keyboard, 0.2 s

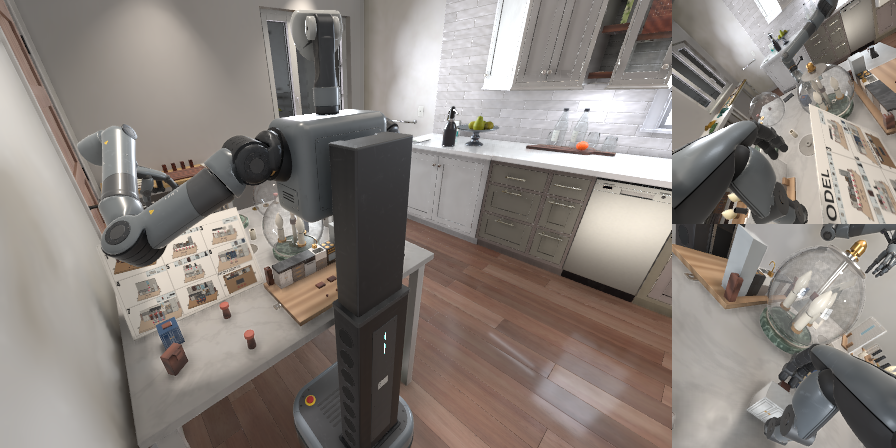R -81 599 1294, 0 100 0, -61 0 -79, 53, tips 17 12 124, 27 82 125, 6 82 125, -13 40 67. L -578 322 848, -1 100 1, -45 1 -89, 73, tips 17 -2 123, 28 -91 124, 6 -91 124, -13 -40 67. Base. Camera 1524, -2 45 89, 100 5 0

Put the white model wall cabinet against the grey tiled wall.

R> f4 x1
